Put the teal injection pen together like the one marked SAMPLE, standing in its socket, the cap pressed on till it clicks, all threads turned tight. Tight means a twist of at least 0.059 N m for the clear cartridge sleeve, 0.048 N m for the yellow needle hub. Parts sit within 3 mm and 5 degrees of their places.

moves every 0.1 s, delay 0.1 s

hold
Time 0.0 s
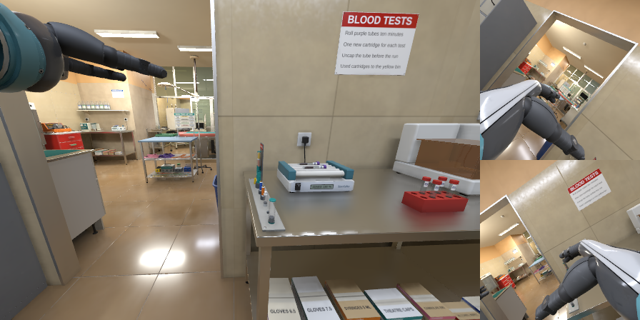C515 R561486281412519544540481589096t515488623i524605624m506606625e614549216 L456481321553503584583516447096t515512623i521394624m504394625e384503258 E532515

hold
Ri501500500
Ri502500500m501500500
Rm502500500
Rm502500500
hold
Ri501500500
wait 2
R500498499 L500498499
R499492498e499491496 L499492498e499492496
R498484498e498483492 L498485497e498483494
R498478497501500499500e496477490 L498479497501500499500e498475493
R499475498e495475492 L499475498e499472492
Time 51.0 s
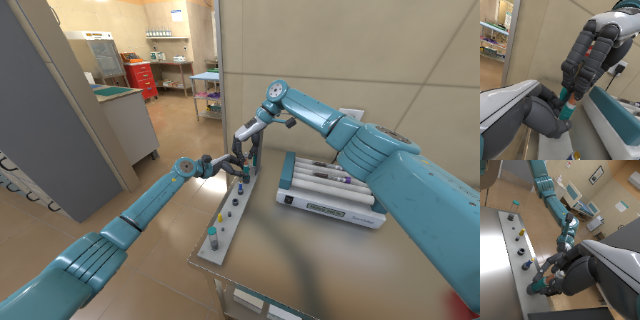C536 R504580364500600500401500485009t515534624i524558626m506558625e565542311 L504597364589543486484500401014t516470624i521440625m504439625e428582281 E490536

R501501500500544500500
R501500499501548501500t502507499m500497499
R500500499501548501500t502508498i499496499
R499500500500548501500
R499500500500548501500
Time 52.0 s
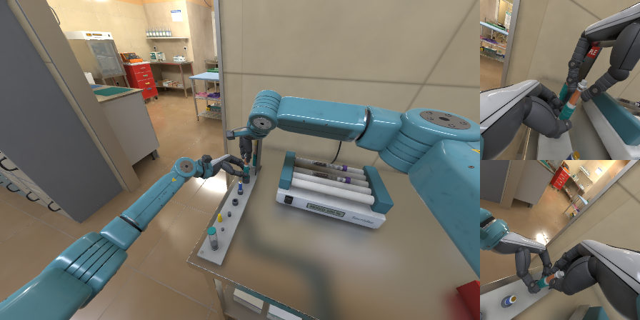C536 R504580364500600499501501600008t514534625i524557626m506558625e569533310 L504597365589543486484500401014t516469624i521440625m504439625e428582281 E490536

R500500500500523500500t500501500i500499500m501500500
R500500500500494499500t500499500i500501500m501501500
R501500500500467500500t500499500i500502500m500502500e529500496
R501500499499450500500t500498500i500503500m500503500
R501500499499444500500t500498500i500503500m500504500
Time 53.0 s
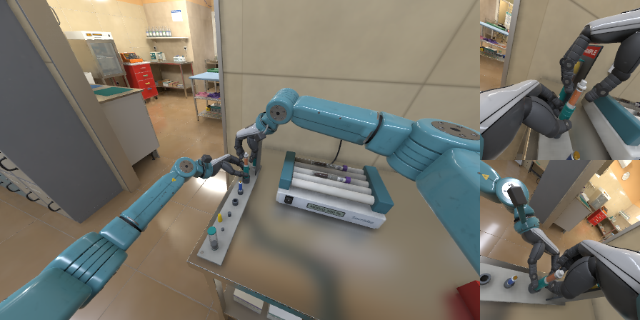C536 R505580364501600500420501559022t515528624i523566625m507565625e580541308 L504597364589543486484500401014t516469624i521440625m504439625e428582281 E490536

R499500500500453501500t500505500i500496500m500495500
R499499500500454500500t500505500i500495500
R500500500500457500500m500495500
R500500500500475500500t500504500i500495500m500495500
R500500499501497499500t500503500i500495500m500495500
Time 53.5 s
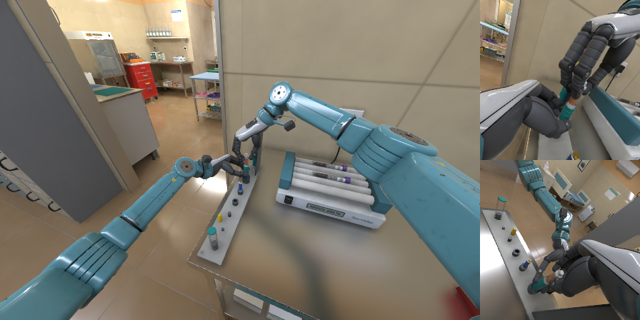C536 R504580364499600499401499484013t515533624i524561625m507560625e562542312 L504597365589543486484500401014t516470624i521440625m504439625e428582281 E490536

R501500500501522499500t500499500i500495500m500499500
R501500501500540499500t500502499i500499499m500499499e545499493
R501500500500548500500t501506498i500499499m500498498
R500500499501548501500t502508498m500497499
R499500499501548501500i499498499
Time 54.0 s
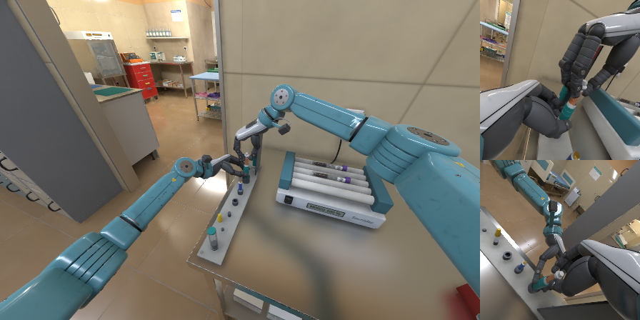C536 R505580364501600500407501538009t515534624i524559625m507558625e579540308 L504597365589543486484500401014t516469624i521440625m504439625e428582281 E490536

R499500500500548501500
R500500500500548501500t501505499i499497499e498491500
R500500500500551500500
R499500500500555500500
R499499500500557500500
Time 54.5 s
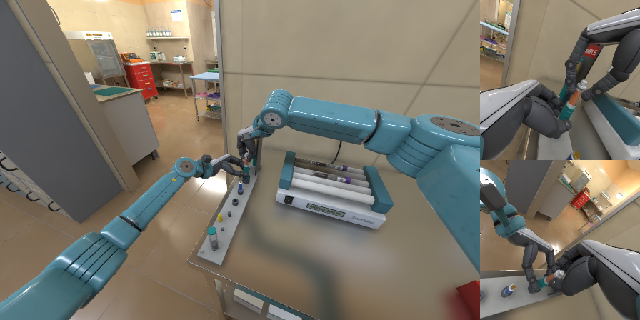C536 R504580364500600499471501596009t515534624i524559625m507558625e576535309 L504597365589543486484500401014t516469624i521440625m504439625e428582281 E490536

R500499500501556500500t501505499
R500500500501536500500t500502500i500499500m500499500
R499500500500509499500t500499500i500501500m500501500
R501500500499480499500e516498498
R501500500499457500500t500498500i500502500m500502500
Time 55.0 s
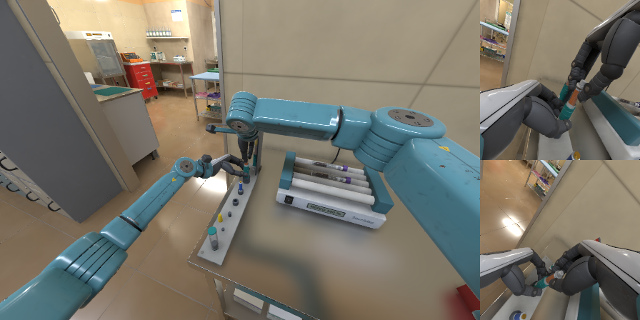C536 R504580364500600500527500596011t514533625i524559625m507558626e567534311 L504597365589543486484500401014t516469624i521440625m504439625e428582281 E490536

R501500500500445500500t500498500i500503500m500503500
R500500500500442500500t500496500i500504500m500504500e534508492
R500500500500445501500t500498500m500505500
R500499500500449501500m500504500
R500501500499452501500i500501500
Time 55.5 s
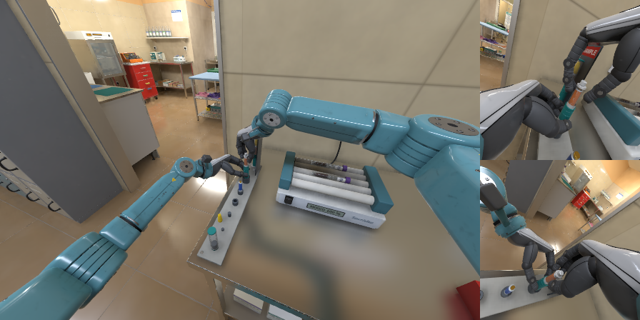C536 R504581364501600500438501578019t515529624i524563625m507563625e581539308 L504597365589543486484500401014t516469624i521440625m504439625e428582281 E490536

R499500501499452501500i500501500
R499500500500452501500t500504500i500498500m500497500
R500500500500453501500t500506500i500496500m500495500
R500500500500455500500m500495500
R499500500500466500500t500505500i500496500m500494500
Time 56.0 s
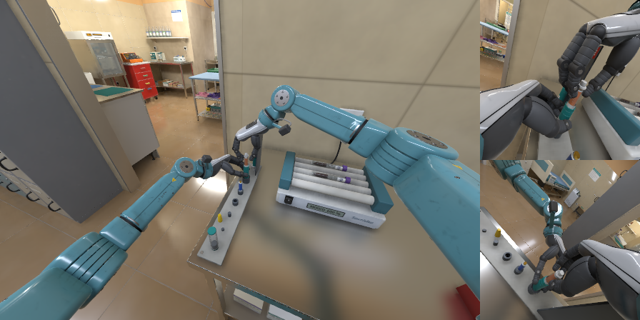C536 R504580364500600499400500504013t515533625i524562625m507561625e567544311 L504597365589543486484500401014t516469624i521440625m504439625e428582281 E490536

R499500500501486500500t500501500i500495500m500494500
R501500500501510499500i500497500m500499500
R502500500500531499500t501505498i499499499m499499498e540500495
R501500500500544500500t501510497i499499499m499498498
R500500499500548500500
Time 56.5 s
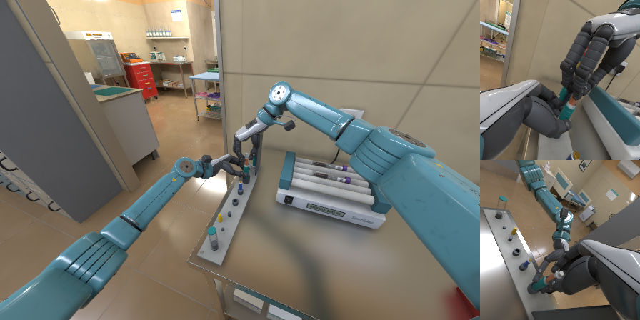C536 R504580364501600500401501512010t515534625i524559625m506559625e574543310 L504597364589543486484500401014t516470624i521440625m504439625e428582281 E490536

R499500499500548500500t501508498i500497499m500496499
R499500500500548501500
R500500500501548501500i499496499e504492498
R500500500501550501500
R499500500500553500500
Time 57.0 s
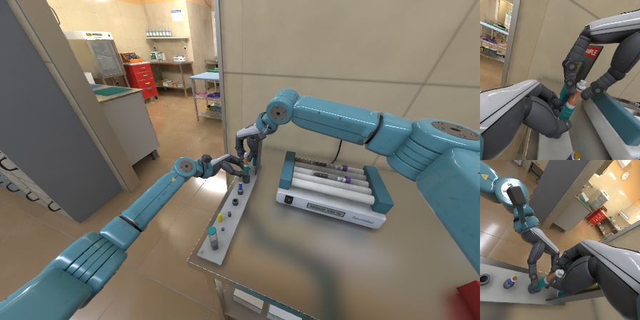C536 R504581364500600500445500583008t515536624i524560625m506558625e580538308 L504597365589543486484500401014t516469624i521440625m504439625e428582281 E490536

R499500501500556500500
R500500501500558500500
R500499500501548500500t501504499i500498499m500498499e461490505
R500499500501523499500t500501500i500499500m500499500
R500499500500494499500t500499500i500501500m500501500
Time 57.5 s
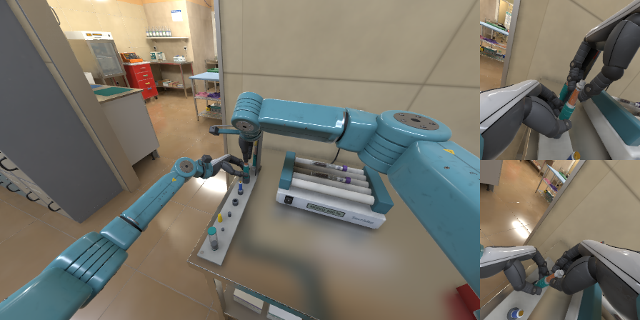C536 R504581364500600500531500595009t514535625i524559625m506558625e564534311 L504597365589542486484500401014t516469624i521440626m504439625e428582281 E490536

R501500500499467500500t500499500i500502500m500502500
R501501500499450500500t500499500i500503500m500503500e539505494
R501501500500444500500t500498500i500504500m500503500
R500500500500444501500t500495499i500504500m500506500
R500499500500447501500m500504500
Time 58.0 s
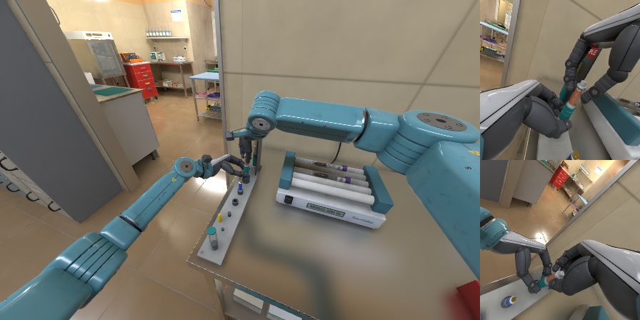C536 R504581364501600500462501593015t514532625i524563625m506561625e580537308 L504597364589543486484500401014t516469624i521440625m504439625e428582281 E490536

R500499500500450501500t501497500m500503500
R500499501500452501500
R499500501499452501500
R499500500500453500500t500506500i500495500m500495500
R500500500500454500500
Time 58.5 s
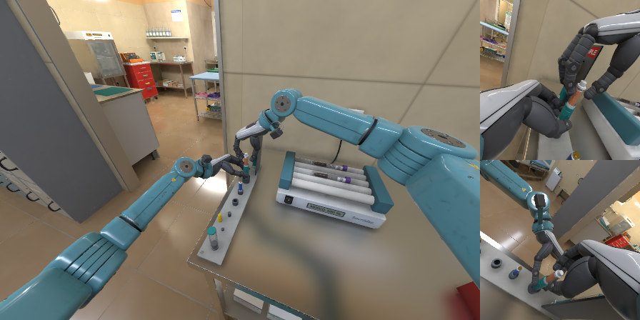C536 R504580364500600499404500529021t515528625i524565625m506565625e574544310 L504597364589543486484500401014t516469624i521440625m504439625e428582281 E490536

R500500500500457500500t500506500i500495500m500495500
R499500499500472500500t500505500i500495500m500494500
R499500499501489500500t500503500i500495500m500495500
Rt500500499i500497500m500499500
R501501501500500499500t500505498i499499499m500499498
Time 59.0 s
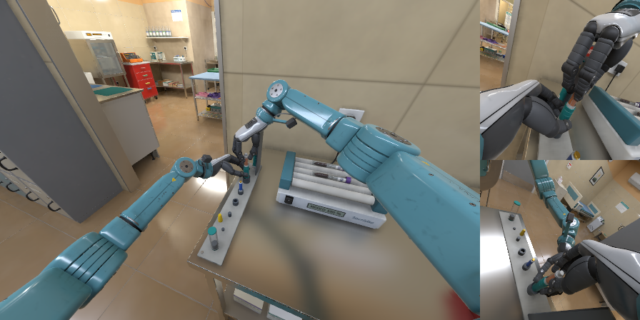C536 R504580364499600500402499479010t515533625i524558626m506558626e561543312 L504597364589543486484500401014t516470624i521440625m504439625e428582281 E490536

Rt501509497i499498499m500498498
R500500500t501508498i499499499
R501500500500502500500t500506499m500498499
R501500500500505500500t500505499e510498499
R500500501500516500500i500497499
